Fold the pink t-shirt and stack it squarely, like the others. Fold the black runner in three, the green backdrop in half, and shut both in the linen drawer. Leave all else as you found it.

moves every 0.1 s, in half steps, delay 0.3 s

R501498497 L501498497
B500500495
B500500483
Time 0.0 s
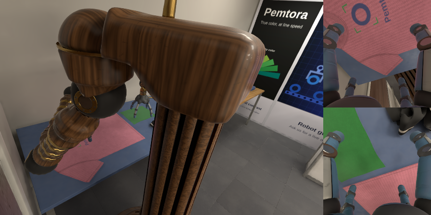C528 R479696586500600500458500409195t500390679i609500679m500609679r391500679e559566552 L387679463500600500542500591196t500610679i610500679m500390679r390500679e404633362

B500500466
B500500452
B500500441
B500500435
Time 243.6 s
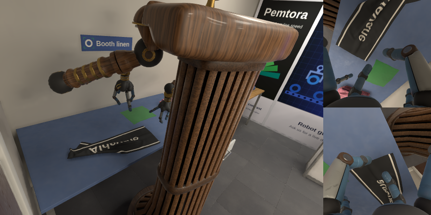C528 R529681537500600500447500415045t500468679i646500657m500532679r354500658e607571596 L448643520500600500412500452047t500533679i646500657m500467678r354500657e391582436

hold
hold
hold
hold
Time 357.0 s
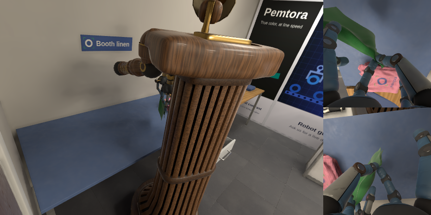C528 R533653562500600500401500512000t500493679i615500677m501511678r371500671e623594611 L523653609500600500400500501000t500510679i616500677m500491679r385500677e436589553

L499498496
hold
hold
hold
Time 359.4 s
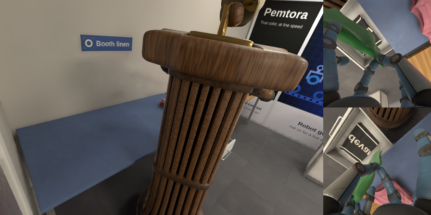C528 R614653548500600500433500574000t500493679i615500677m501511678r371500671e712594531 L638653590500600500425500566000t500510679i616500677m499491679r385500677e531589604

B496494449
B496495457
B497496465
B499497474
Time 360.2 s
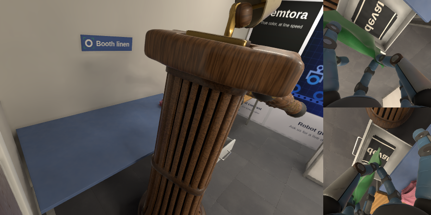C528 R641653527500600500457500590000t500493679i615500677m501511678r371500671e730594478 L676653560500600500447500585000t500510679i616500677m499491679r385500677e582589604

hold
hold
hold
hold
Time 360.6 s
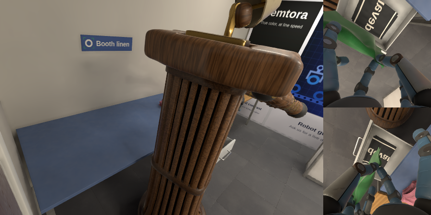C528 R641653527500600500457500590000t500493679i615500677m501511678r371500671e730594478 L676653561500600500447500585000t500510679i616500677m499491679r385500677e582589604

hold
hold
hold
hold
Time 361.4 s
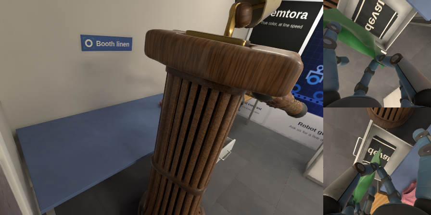C528 R641654527500600500457500590000t500493679i615500677m501511678r371500671e730594478 L676653561500600500447500585000t500510679i616500677m499491679r385500677e582589604

R504544499 L504542499
R504548499503500501500 L503550497502498499500
R504550499 L503552497
R505550496 L504550499e507518489
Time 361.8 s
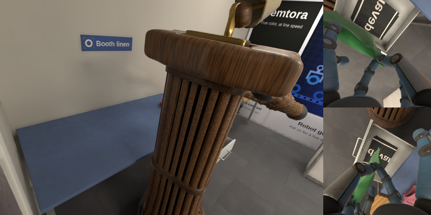C528 R642661527500600500457500590000t500493679i615500677m501511678r371500671e730597476 L677660560500600500447500585000t500510679i616500677m499491679r385500677e582592603

R505552496 L504552499503498501500e509516488
R504552499 L506552498e510520486
R504552499501502502500 L506550498e505524485
R504550499 L504550499e503524486
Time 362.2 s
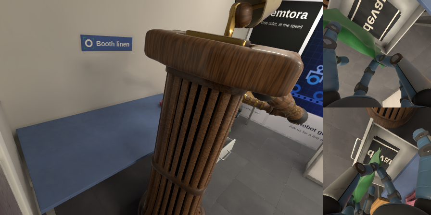C528 R643672527500600501457499590000t500493679i615500677m501511678r371500671e730602471 L678672560499600501446499584000t500510679i616500677m499491679r385500677e583597600

R506550498 L503550497500498500500e505522485
R503550497 L504550499e507522485
R504550499503500501500 L504552499502498499500e507522485
R506550498 L504552499e507522483
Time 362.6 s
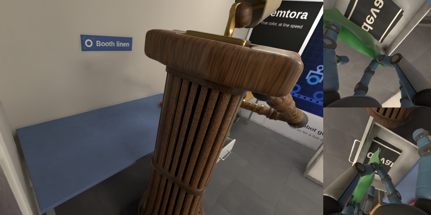C528 R644684527499600501458499591000t500493679i615500677m501511678r371500671e729606466 L680684560498600501445498584000t500510679i616500677m499491679r385500677e584602597

R506552498 L504550499e508522482
R504552499 L503550497502498499500e508522482
R504550499 L503550497e510522481
R506548498 L504550499e510520480
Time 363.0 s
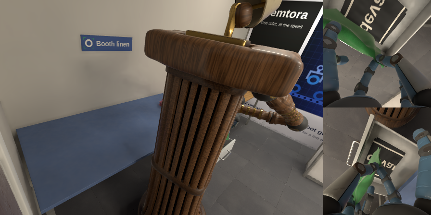C528 R646696527498600502458498591000t500493679i615500677m501511678r371500671e728610463 L681696560498600502444497583000t500510679i616500677m499491679r385500677e586607594

R504544499503500501500 L504546499e510518481
R502540499 L502538499500498500500
R501530497 L501528497
R501518497 L499518498
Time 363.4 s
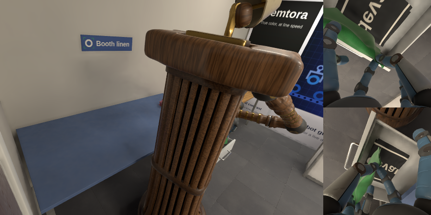C528 R648707526498600502458498590000t500493679i615500677m501511678r371500671e727614461 L683707560497600502443497582000t500510679i616500677m499491679r385500677e588611590

R498508501 L498508501
L498502501501500497500
hold
R497498499
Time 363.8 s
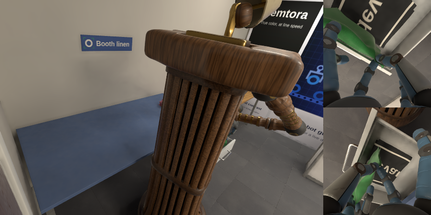C528 R648713526497600503458497590000t500493679i615500677m501511678r371500671e726616459 L683713559497600502443497582000t500510679i616500677m499491679r385500677e589614587

hold
Rt500510492i496500500m499487492
Ri484500506
Ri481500506
Rt500511492i480500506m499486491
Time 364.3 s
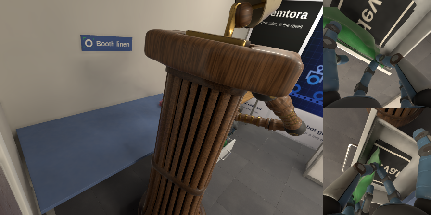C528 R648713526497600503458497590000t500493679i615500677m501511678r371500671e726616459 L684713559498600502443497582000t500510679i616500677m499491679r385500677e589615587

Ri480500504
Ri480500503
Ri480500502m499486491
Ri481500501
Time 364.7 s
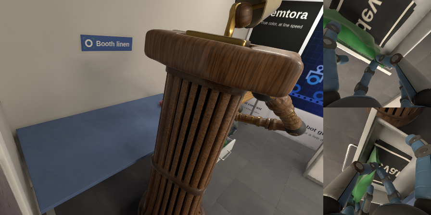C528 R648713526497600503458497591000t500491678i594500683m501511678r371500671e726616459 L684713559498600502443497582000t500510679i616500677m499491679r385500677e589615587

Ri485500500
Ri489500499
Ri492500498
Ri494500498
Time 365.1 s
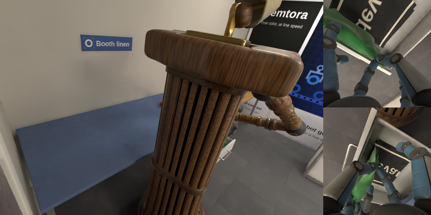C528 R648713526497600503458497591000t500491678i573500686m501511677r371500671e726616459 L684713559498600502443497582000t500510679i616500677m499491679r385500677e589615587

Ri494500498
Ri494500498
Ri494500497 Lt500487492m501508495r503500500
Ri495500497 Lr518500506
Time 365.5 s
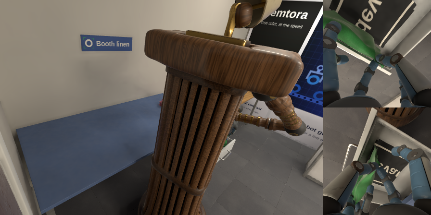C528 R648713526497600503458497591000t500492678i560500684m501511677r371500671e726616459 L684713559498600502443497582000t500510679i616500677m499491679r385500677e589615587

Ri495500497 Lr519500506
Ri496500498 Lm501510494r520500506
Lt500488492m501510493r520500504
Lr520500503
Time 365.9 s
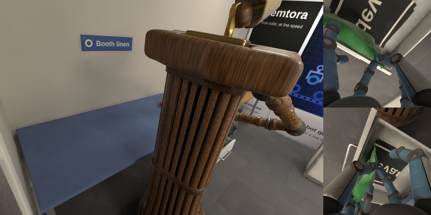C528 R648713526497600503458497591000t500492678i553500681m501511677r371500671e726616459 L684713559498600502443497582000t500509679i616500677m499490679r390500678e589615587

Lm501511493r520500502
Lm501513492r518500501
Lr514500500
Lr511500499
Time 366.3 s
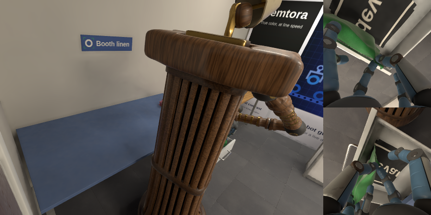C528 R648713526497600503458497591000t500492678i550500679m501511677r371500671e726616459 L684713559498600502443497582000t500508678i616500677m499488678r418500685e589615587

Lm501514492r508500498
Lm501514491r506500498
Lr506500498
Lr506500498
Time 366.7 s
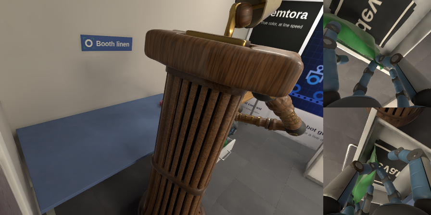C528 R648713526497600503458497591000t500492677i550500679m501511677r371500671e726616459 L684713559498600502443497582000t500508678i616500677m499488678r434500686e589615587

Lr506500497
Lm501515491r505500497
Lr505500497
Lr504500498
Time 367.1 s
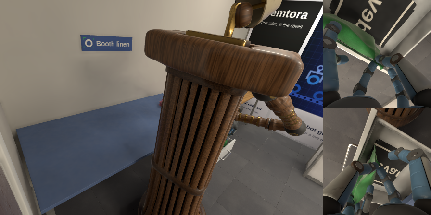C528 R648713526497600503458497591000t500492677i550500679m501511677r371500671e726616459 L684713559498600502443497582000t500508677i616500677m499488678r442500683e589615587

R502500495 L502500495
R507502489 L507502489
R509504488499500498500 L508502487
R507506489 L507504489499500498500
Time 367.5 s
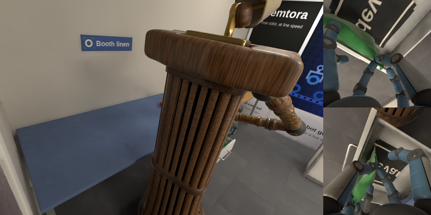C528 R648713526497600503458497591000t500492677i550500679m501511677r371500671e726616458 L684714559498600502443497582000t500508678i616500677m499488678r450500679e589615587

R506506492 L504506492
R502506495497500499500 L501506496
R501508497 L499506496497500499500
R499508498 L499508498
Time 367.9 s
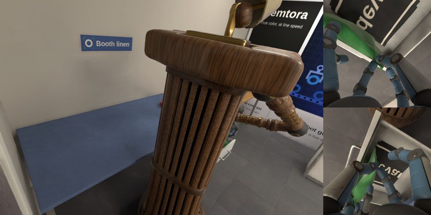C528 R650715524498600502458497590000t500492677i550500679m501511677r371500671e726616457 L686715557498600502443497582000t500508677i616500677m499488678r450500679e591615585

R497510499 L498508501
R496510501 L496510501
R494510502 L494510502
R492510503 L494508502
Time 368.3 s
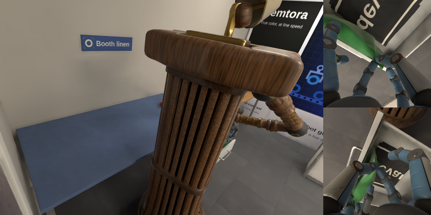C528 R651717523498600501458498591000t500492678i550500679m501511677r371500671e726616457 L686717557499600501443498582000t500508677i616500677m499488678r450500679e591616584

R491508505e494502513 L491506505
R490506508 L490506508
R490506508 L489506510
R488506508 L488506508
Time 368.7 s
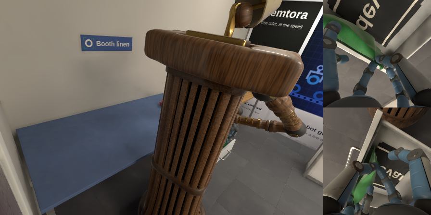C528 R650719524498600501458498591000t500492677i550500679m501511677r371500671e725617457 L686719557499600501443499582000t500508677i616500677m499488678r450500679e591617584

R492506507 L491506505
R495508504 L494508502
R498508501 L496508499
R499508498 L497510499
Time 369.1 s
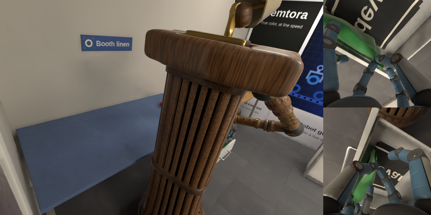C528 R648721526498600501458498591000t500492678i550500679m501511677r371500671e723619460 L684721559499600501443499582000t500508677i616500677m499488678r450500679e589618584

R501510496 L501510496
R501510496 L502510495
R501506496
L497500499
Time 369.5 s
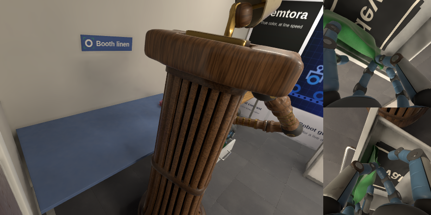C528 R648723526498600501458498591000t500492678i550500679m501511677r371500671e723619460 L684723559499600501443499582000t500508677i616500677m499488678r450500679e589619583

R497500499
hold
hold
hold
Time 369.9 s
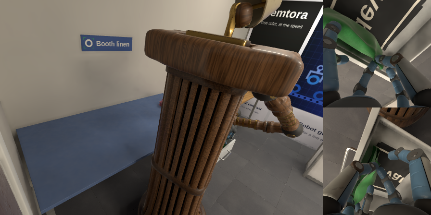C528 R649724526498600501458498591000t500492678i550500679m501511677r371500671e723620459 L684724559499600501443499582000t500508677i616500677m499488678r450500679e589620582

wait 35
R499504498 L499504498
R501508496 L501508496e513498493
R502510495 L502510495
R502510495 L502510495
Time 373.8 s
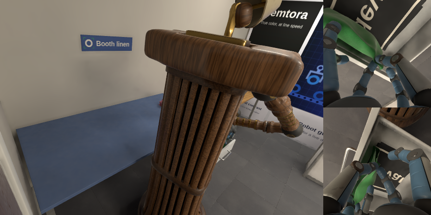C528 R649724526498600501458498591000t500492678i550500679m501511677r371500671e723620459 L684724559499600501443499582000t500508677i616500677m499488678r450500679e589620582

R501512496 L502510493
R501510496 L502508495
L499504498
R499500498
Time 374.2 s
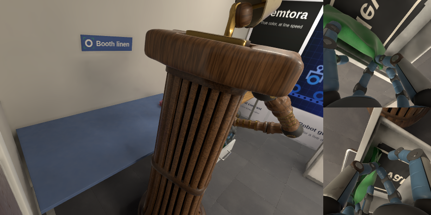C528 R650727525498600501458498591000t500492678i550500679m501511677r371500671e723621458 L685727558499600501443498582000t500508677i616500677m499488678r450500679e591620581

hold
L497498499
hold
hold
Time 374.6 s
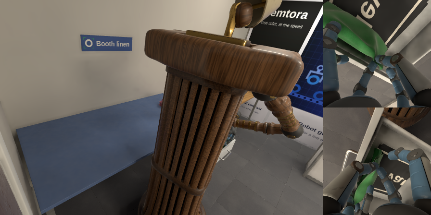C528 R650728524498600501458498591000t500492677i550500679m501511677r371500671e723621458 L686728557499600501443499582000t500508677i616500677m499488678r450500679e592620580

hold
hold
hold
hold
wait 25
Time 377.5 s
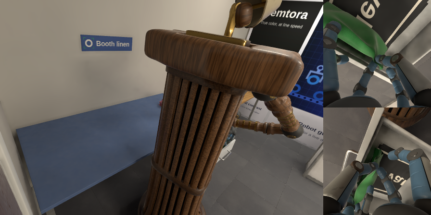C528 R650728524498600501458498591000t500491678i550500679m501511677r371500671e723621458 L686728557499600501443499582000t500508677i616500677m499488678r450500679e592620580

hold
hold
hold
hold
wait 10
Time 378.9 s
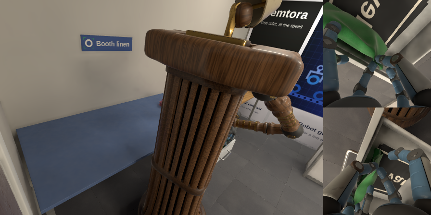C528 R650728524498600501458498591000t500491678i550500679m501511677r371500671e723621458 L686728557499600501443499582000t500508677i616500677m499488678r450500679e592620580

R496502501 L496502501
R493506505 L493504505
R490508508 L490508508
R490510508 L488510508
R489512510 L486512509
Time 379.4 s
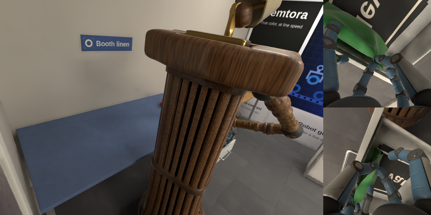C528 R650729524498600501458498591000t500491678i550500679m501511677r371500671e722621458 L685729557499600501443498582000t500508677i616500677m499488678r450500679e592620580

R487514511 L485514512
R485516512 L486516514
R485516512502500499500 L486516514503500501500
R487516511 L485514512
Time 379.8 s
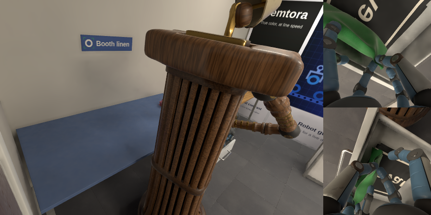C528 R648732527498600501458498591000t500491678i550500679m501511677r371500671e720623460 L683732560499600501443498582000t500508677i616500677m499488678r450500679e589622580

R487516511503500501500 L485514512
R485516512 L484516514
R485514512 L486516514503500501500
R485514512503500501500 L485516512
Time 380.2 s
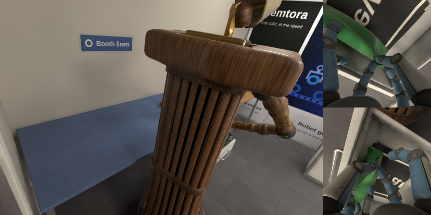C528 R645735529498600502458498590000t500491678i550500679m501511677r371500671e717626462 L681735563498600502443497582000t500508677i616500677m499488678r450500679e588623580

R487516511 L485514512
R487516511 L485514512e499500503
R487514511 L486514514501500502500
R488514513503500501500 L484514514
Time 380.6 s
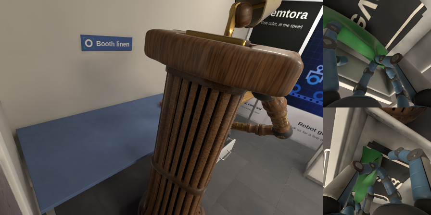C528 R643739532497600503458496590000t500491678i550500679m501511677r371500671e714628464 L678739566497600503443496582000t500508677i616500677m499488678r450500679e587624580

R488514513 L483514512503500501500
R487516511e488506515 L484514514
R485514512501500502500 L486514514
R485514512 L486514514
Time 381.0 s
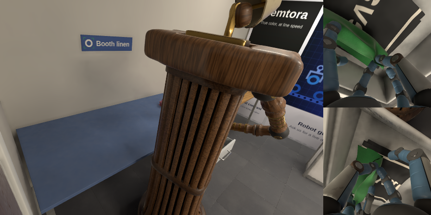C528 R640743535497600504458495590000t500491678i550500679m501511677r371500671e711631466 L675743569496600503443495582000t500508677i616500677m499488678r450500679e585625580

R485514512 L486514514
R485514512502500499500 L484514514
R486514514 L484514514503500501500
R486514514503500501500 L484512514
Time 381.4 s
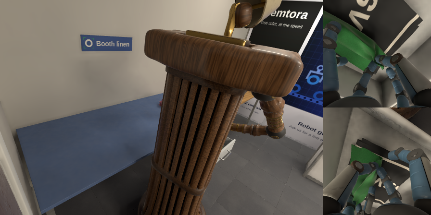C528 R637746538496600504458495590000t500491678i550500679m501511677r371500671e708633468 L672746572496600504443494582000t500508677i616500677m499488678r450500679e584626580

R488512513 L483510512
R485510512 L484510514501498502500
R485510512503500501500 L484510514
R485508512 L484508514503500501500
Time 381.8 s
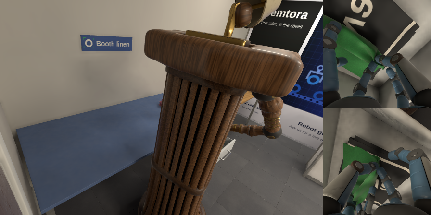C528 R635750541495600505458494590000t500491678i550500679m501511677r371500671e705635471 L669749576496600505443493582000t500508677i616500677m499488678r450500679e582627580

R487506511503500501500 L485506512
R490504508 L490504508
R493502505 L493502505
R497500503 L496500501
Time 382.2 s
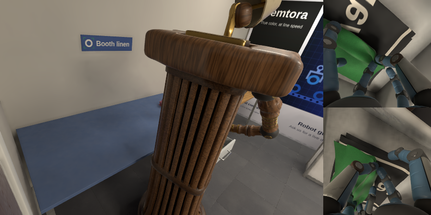C528 R632752544495600506458492590000t500491678i550500679m501511677r371500671e701637472 L665752579494600506443492581000t500508677i616500677m499488678r450500679e580628581

hold
hold
hold
hold
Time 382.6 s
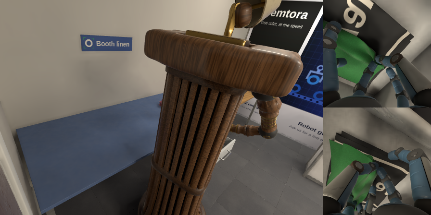C528 R631752545494600506458492590000t500491678i550500679m501511677r371500671e700638473 L664753580494600506443492581000t500508677i616500677m499488678r450500679e579628581

hold
hold
R501498497
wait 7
R501498497 L503496497
R504494494 L506492494
R507490489 L509490488
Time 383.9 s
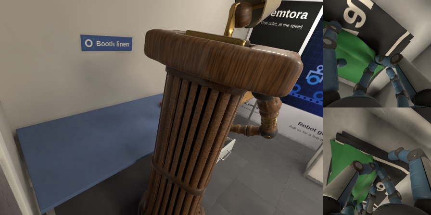C528 R631752545494600506458492590000t500491678i550500679m501511677r371500671e700637473 L664753580494600506443492581000t500508677i616500677m499488678r450500679e579628581

R510488486 L509488484
R513488483497500499500 L513486483497500499500e515492499
R515484482 L515484482
R515482484497500499500 L515482482
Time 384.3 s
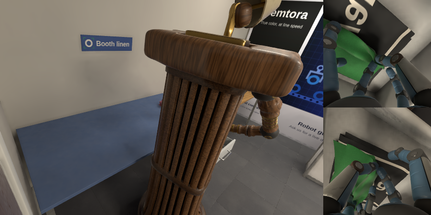C528 R632751544494600506458492590000t500491678i550500679m501511677r371500671e702637472 L666751578494600506443492581000t500508677i616500677m499488678r450500679e580628581

R514482485 L515480482499500498500
R511482483499500498500 L515478482
R513482483e518486496 L513478483
R514480485497500499500 L513478483497500499500
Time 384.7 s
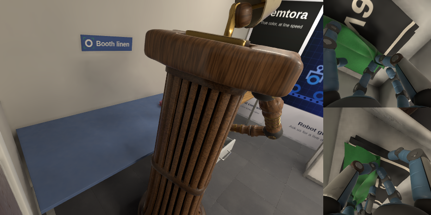C528 R636748540495600505458493590000t500491678i550500679m501511677r371500671e705635469 L670748574495600505443493582000t500508677i616500677m499488678r450500679e582627581

R514480485 L514478485
R512480485 L514478485
R512482485499500498500 L513476483
R512480485 L513476483499500498500
